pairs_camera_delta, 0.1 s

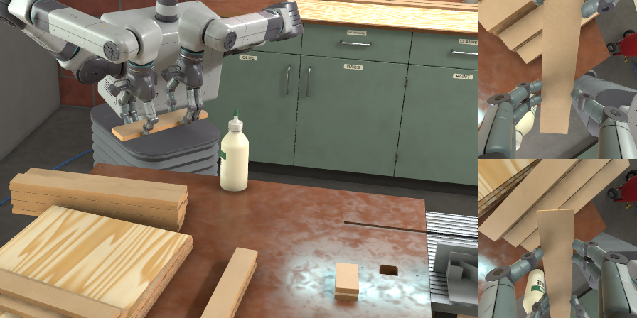R -243 -83 1860, -10 82 57, -65 -48 59, 41, tips 0 -30 145, 12 29 146, -12 29 146. L -150 -115 1936, -21 87 45, -66 -47 59, 42, tips 0 29 145, 12 -30 147, -12 -30 146. Camera 961, 3 -90 -44

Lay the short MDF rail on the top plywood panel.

R: position x=+0 y=+0 z=-1 rotation rx=-0.6 ry=-0.1 rz=+0.1 grip=-15 thumb thumb_x=+0 thumb_y=+34 thumb_z=-15 index index_x=+0 index_y=-28 index_z=-9 middle middle_x=+0 middle_y=-28 middle_z=-9 | L: position x=+0 y=+0 z=+0 rotation rx=+0.0 ry=-0.2 rz=+0.0 grip=+1 thumb thumb_x=+0 thumb_y=+1 thumb_z=+0 index index_x=+0 index_y=-1 index_z=+0 middle middle_x=+0 middle_y=-1 middle_z=+0
